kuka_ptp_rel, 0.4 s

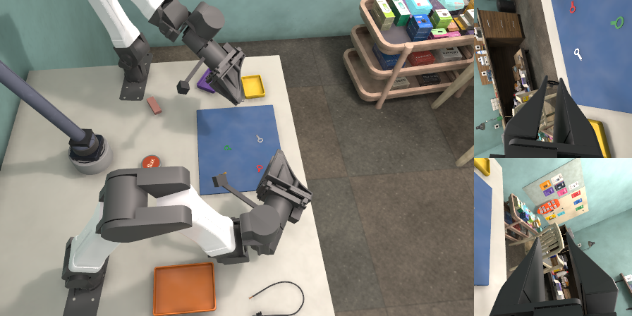R joints 8 33 126 -74 30 108, 462 -74 145, 38 93 4, 21 -13 97, 34. L joints 21 -20 146 -3 82 82, 369 109 119, 72 -42 -55, -44 33 -83, 15. Camera 389 -497 821, -1 53 -85, 100 3 0

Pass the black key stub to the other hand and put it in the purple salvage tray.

R: PTP_REL {A1 -0.28, A2 0.01, A3 -0.05, A4 0.09, A5 -0.01, A6 0.01}
L: PTP_REL {A1 0.48, A2 -5.89, A3 -5.85, A4 28.88, A5 15.80, A6 -12.10}
L: GRIP(13.3)
